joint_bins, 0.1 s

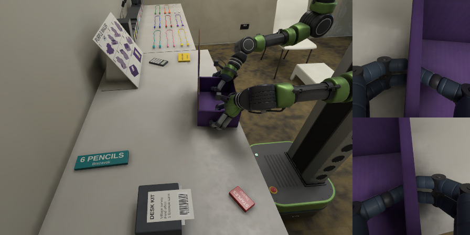R joints -10 -9 95 36 -47 80, 538 -124 21, 58 -13 -80, -18 -98 3, 7, tips 0 -12 129, 12 12 131, -12 12 130. L joints -3 1 84 49 -65 56, 585 112 21, 59 -8 -80, -17 -99 -2, 6, tips 0 13 130, 12 -11 131, -12 -11 131. Torso joints 747. Base. Camera 754 655 571, -4 -73 -68, -100 8 -3

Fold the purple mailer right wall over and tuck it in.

128 128 128 128 128 128 8 128 128 128 128 128 128 128 128 128 128 128 128 128 128 128 5 128 128 128 128 128 128 128 128 128 128 128 128 128
